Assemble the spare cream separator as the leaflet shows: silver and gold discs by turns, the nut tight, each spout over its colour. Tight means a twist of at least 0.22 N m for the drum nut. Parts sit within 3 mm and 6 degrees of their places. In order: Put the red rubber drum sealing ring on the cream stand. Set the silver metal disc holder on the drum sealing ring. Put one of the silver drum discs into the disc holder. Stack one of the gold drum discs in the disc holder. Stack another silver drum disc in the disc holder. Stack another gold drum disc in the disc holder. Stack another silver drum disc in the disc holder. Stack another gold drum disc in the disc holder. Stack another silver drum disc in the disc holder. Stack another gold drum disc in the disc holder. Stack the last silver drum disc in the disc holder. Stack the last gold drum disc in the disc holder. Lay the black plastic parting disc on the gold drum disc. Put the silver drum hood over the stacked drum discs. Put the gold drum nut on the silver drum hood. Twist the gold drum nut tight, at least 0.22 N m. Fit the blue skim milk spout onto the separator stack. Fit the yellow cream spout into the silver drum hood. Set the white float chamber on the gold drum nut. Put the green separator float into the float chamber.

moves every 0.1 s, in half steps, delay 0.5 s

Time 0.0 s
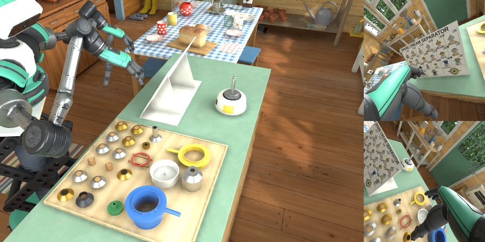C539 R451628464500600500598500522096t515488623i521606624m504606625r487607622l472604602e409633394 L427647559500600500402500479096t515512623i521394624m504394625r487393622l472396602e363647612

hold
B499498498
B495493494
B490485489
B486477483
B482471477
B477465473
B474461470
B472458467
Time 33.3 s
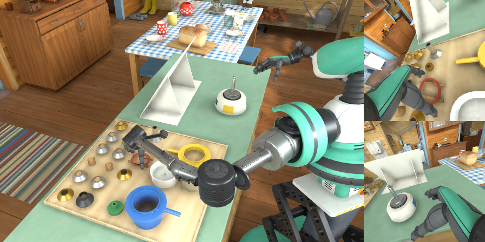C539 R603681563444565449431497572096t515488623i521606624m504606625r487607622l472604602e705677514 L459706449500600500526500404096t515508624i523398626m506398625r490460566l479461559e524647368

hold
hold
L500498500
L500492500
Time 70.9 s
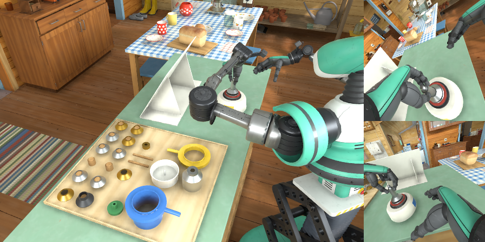C539 R603681563444565449431497572096t515488623i521606624m504606625r487607622l472604602e705676514 L562675544502600500516500401015t515471624i524441625m506440625r490457556l478458551e519642448

L500500500
L500492500
L500480500
L500472500
L502470500
L502472500
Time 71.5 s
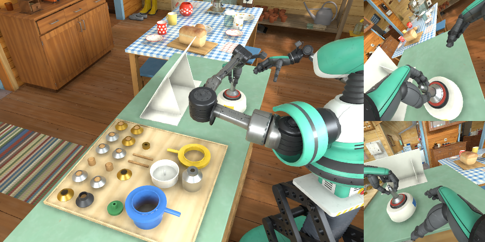C539 R603681563444565449431497572096t515488623i521606624m504606625r487607622l472604602e705677514 L562677544502600501516500401015t515471624i524441625m506440625r490457556l478458551e518643448

L500472500498500500500
L500472500
L502472500
L502472498
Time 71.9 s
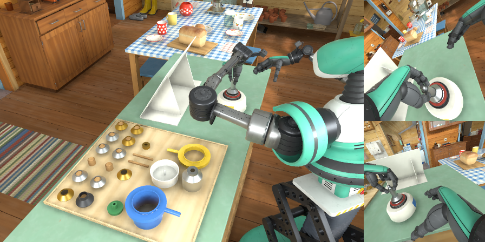C539 R603681563444565449431497572096t515488623i521606624m504606625r487607622l472604602e705677514 L562674544502600500516500401015t515471624i524441625m506440625r490457556l478458551e519642448

L502470498
L502472500
L502472500
L500472500e504486504
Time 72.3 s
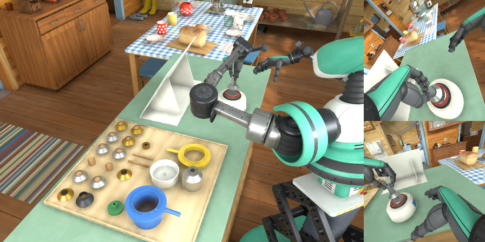C539 R602681563444565449431497572096t515488623i521606624m504606625r487607622l472604602e705677514 L562669544502600500516499401015t515471624i524441625m506440625r490457556l478458551e520640450

L500472500500500498500t502487496e504482502
L500472500
L502474498
L502476500
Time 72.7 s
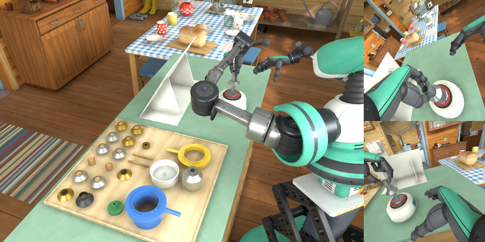C539 R602681563444565449431497572096t515488623i521606624m504606625r487607622l472604602e705677514 L562664544502600500516499401015t515471624i524441625m506440625r490457556l478458551e520638450

L500478500
L500484500
hold
hold
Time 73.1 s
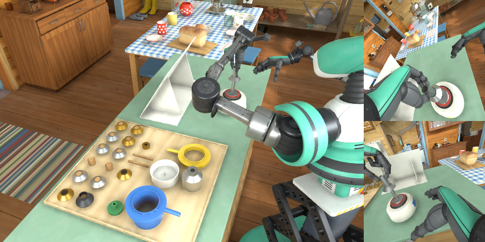C539 R603681563444565449431497572096t515488623i521606624m504606625r487607622l472604602e705676514 L562657544503600500516499401015t515471624i524441625m506440625r490457556l478458551e521635451

hold
L498508498502500502500
L496520496504500504500
L496534498
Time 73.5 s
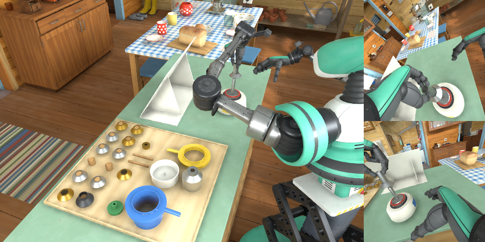C539 R603681563444565449431497572096t515488623i521606624m504606625r487607622l472604602e705676514 L562653544503600499516499401015t515471624i524441625m506440625r490457556l478458551e522633451

L498546498
L500552500
L502554500
L502552498
L500550498e493512490
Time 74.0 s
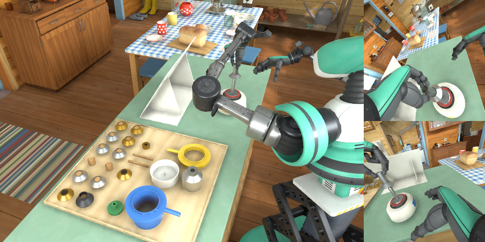C539 R603681563444565449431497572096t515488623i521606624m504606625r487607622l472604602e705676514 L562655544502600501516501401015t515471624i524441625m506440625r490457556l478458551e521634451

L500540498e496508494
L500530500
L500524498
L500516500
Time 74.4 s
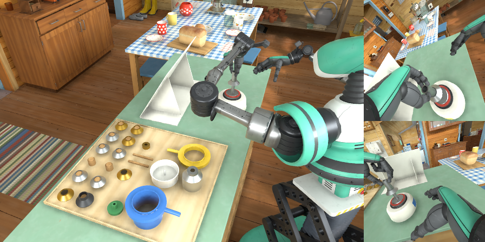C539 R603681563444565449431497572096t515488623i521606624m504606625r487607622l472604602e705676514 L562665544501600501516501401015t515471624i524441625m506440625r490457556l478458551e520639449

L500508498
hold
hold
L500500500t501490498i498507498m500505498
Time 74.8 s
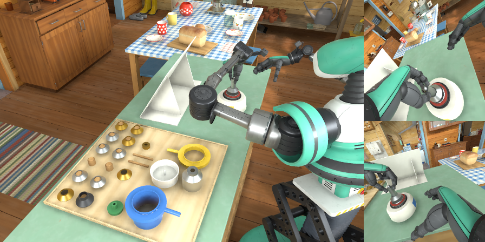C539 R603681563444565449431497572096t515488623i521606624m504606625r487607622l472604602e705677514 L562674544501600501516501401015t515471624i524441625m506440625r490457556l478458551e519641448

Lt500497499i499502499m500502499
Lt500501500i500499500m500499500
Lt500501500i500499500m500498500
Lt500501500i500498500m500498500
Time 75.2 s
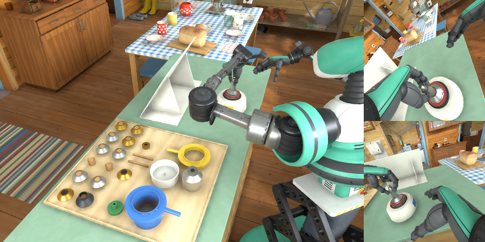C539 R603681563444565449431497572096t515488623i521606624m504606625r487607622l472604602e705677514 L562676544501600501516501401015t515471624i524441625m506440625r490457556l478458551e518642448

Lt500502500i500498500m500498500
Lt500506500i500493500m500493500r500501501l500501501
Lt500510500i500488500m500488500r500501504
Lt500507500l501502505
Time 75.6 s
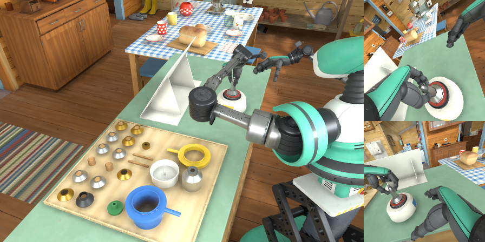C539 R603681563444565449431497572096t515488623i521606624m504606625r487607622l472604602e705677514 L562677544501600501516501401017t515472624i524440625m506439625r490457556l478458551e518642448

Lt500503500r500501507
Ll501502504
Lm501500500r500501505l500501503
L500496498
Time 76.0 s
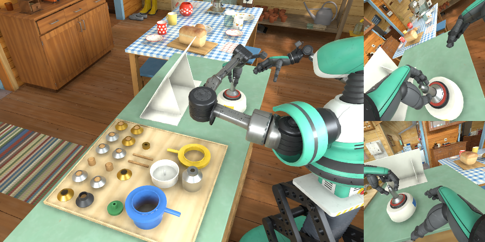C539 R603681563444565449431497572096t515488623i521606624m504606625r487607622l472604602e705677514 L562677544501600501516501401024t515475624i524436626m506436625r490458556l478458551e518642448

L500480498l500500502
L500460498
L496440494500498500500l500500501
L485432487500494500500l500500501
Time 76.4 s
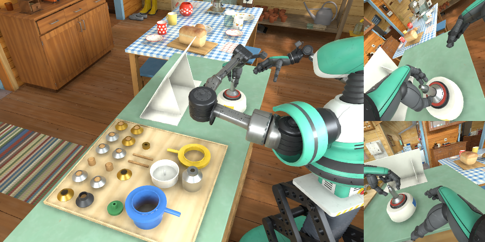C539 R603681563444565449431497572096t515488623i521606624m504606625r487607622l472604602e705677514 L562677544501600501516501401040t515481624i524426626m506425625r490459564l479461556e518642448

L459458463500484498500
L432494438500474498500e467498430
L417518423500468496500
L415520421502468496500
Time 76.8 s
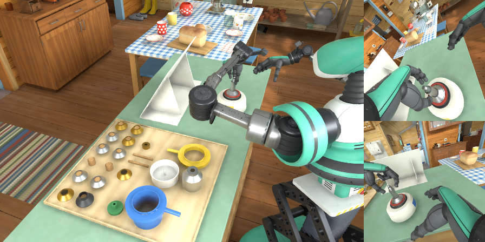C539 R602681563444565449431497572096t515488623i521606624m504606625r487607622l472604602e705677514 L562671543501600501516501401040t515481624i524426626m507426625r490460566l479461559e519641448

L417520421500468498500
L419518423500468498500
L419518423500468498500
L419520421500468496500
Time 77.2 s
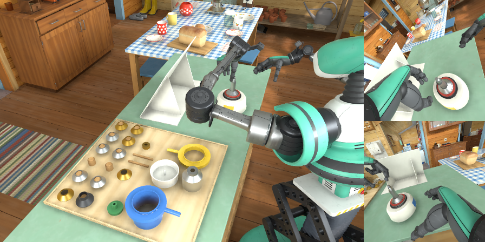C539 R603681563444565449431497572096t515488623i521606624m504606625r487607622l472604602e705677514 L552665535502600502530501404040t515481624i524426626m507426625r490460566l478461559e515639441

L417518421500468496500
L419518423500468498500
L419518423502468498500
L419518423502470498500
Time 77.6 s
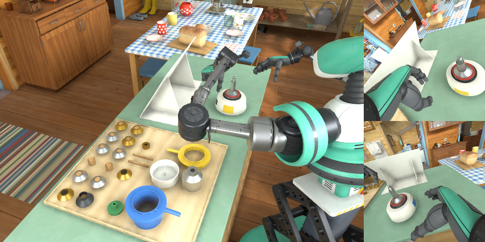C539 R603681563444565449431497572096t515488623i521606624m504606625r487607622l472604602e705677514 L535669519504600504551501414040t515481624i524426626m507426625r490460566l478461559e510642422

L417518423502470498500
L419518423502468498500
L419518421502468498500e524506434
L419518421502468500500
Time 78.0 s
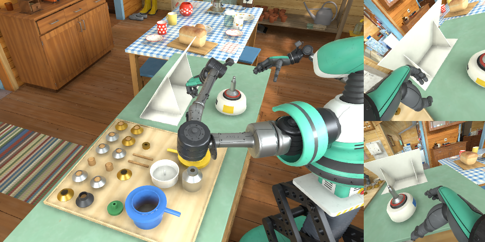C539 R602681563444565449431497572096t515488623i521606624m504606625r487607622l472604602e705677514 L517673503505600506569501428040t515481624i524426626m507426625r490460566l478461559e509643403

L419518423502468500500
L419520423502468500500
L419518423502468498500
L419518421502468498500
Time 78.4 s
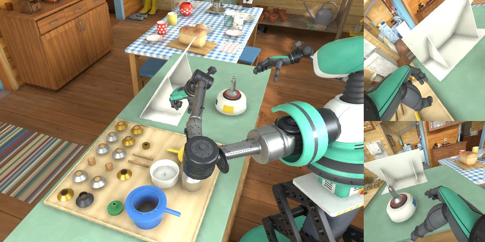C539 R603681563444565449431497572096t515488623i521606624m504606625r487607622l472604602e705677514 L500677488506599509583500445040t515481624i524426626m507426625r490460566l478461559e513643386

L419518421502468500500e522502468
L419518423502468502500e518506475
L419518423502468500500
L419518423504468500500
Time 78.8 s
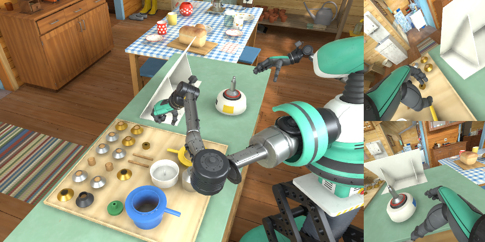C539 R603681563444565449431497572096t515488623i521606624m504606625r487607622l472604602e705677514 L483681472504599513594501465040t515481624i524426626m507426625r490460566l478461559e519644374

L419520423504468502500
L419518423502468502500
L421518423502468502500e500504500
L421518423502468502500e496506504
